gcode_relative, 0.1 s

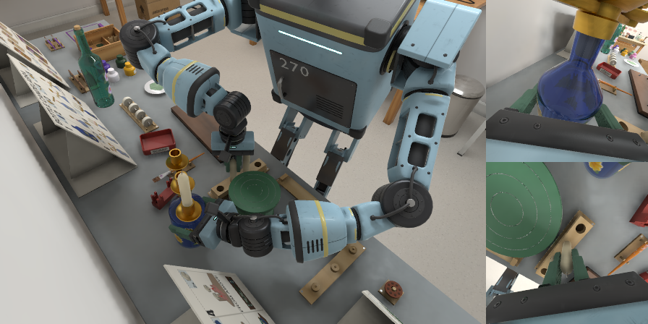R 362 -69 86, -1 1 -100, 63 -78 -1, 19. L 561 -60 90, 13 -93 -35, -99 -14 1, 89. Base. Camera 831 309 776, -54 -40 -74, -61 79 2

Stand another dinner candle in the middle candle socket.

T1 G91 G1 X0.6 Y0.1 Z15.6 A0.0 B0.0 C0.0 S0.0
T2 G91 G1 X0.0 Y0.0 Z0.0 A0.0 B0.0 C0.0 S78.6
